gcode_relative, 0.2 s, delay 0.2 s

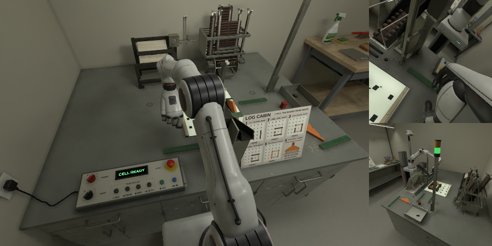R 677 50 959, 26 2 -96, -96 1 -26, 26, tips 24 34 155, 23 99 156, 9 62 105, -14 57 94, -30 56 84. Base. Head -12 47. Camera 21 140 1641, 67 -14 -73, -21 -98 0

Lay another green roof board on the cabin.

G91 G1 X-31.9 Y-3.9 Z-43.6 A-0.2 B5.2 C0.0 S26.3
